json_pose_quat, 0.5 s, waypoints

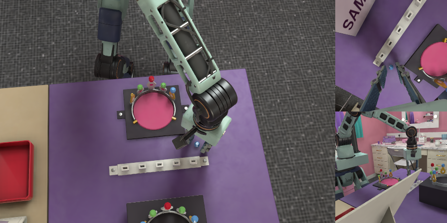R 567 216 29, 0 1 -100, -46 -89 0, 32. Camera 866 126 947, -38 0 -93, -11 99 4
{"arm": {"position": [0.567, 0.216, 0.029], "rotation": [0.003, -0.972, 0.234, 0.002], "gripper": 0.032}}

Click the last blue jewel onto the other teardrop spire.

{"arm": {"position": [0.566, 0.217, 0.025], "rotation": [0.004, -0.972, 0.234, 0.001], "gripper": 0.000}}
